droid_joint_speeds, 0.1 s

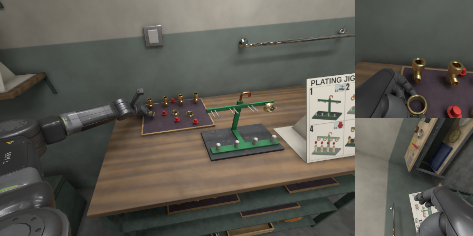R joints 29 134 26 131 -100 56 13, 409 -257 1339, 91 40 10, 40 -81 -43, 96, tips 15 -12 123, 21 106 124, 4 106 125, -13 107 122, -28 104 102. L joints 75 79 -83 86 46 -34 107, 581 549 846, 56 -32 -77, -49 -87 0, 22, tips 15 -21 124, 16 -71 125, 6 -43 70, -10 -41 62, -21 -40 56. Torso joints 217. Base. Head 33 32. Camera 125 50 1317, 64 46 -61, 54 -84 -6

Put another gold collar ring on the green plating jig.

[0.00, 0.00, 0.00, 0.00, 0.00, 0.00, 0.00, 0.00, 0.000, 0.000, 0.000, 0.000, 0.000, 0.000, 0.000, 0.000, 0.000, 0.000, 0.000, 0.000, 0.000, 0.000, 0.000, 0.13, 0.11, 0.11, 0.32, -0.01, -0.28, -0.17, 0.93, 0.000, 0.000, 0.000, 0.003, 0.011, -0.002, 0.000, 0.000, -0.010, 0.000, 0.000, -0.018, 0.000, 0.000, 0.000, 0.000, 0.000, 0.000, 0.00, 0.00, 0.00]
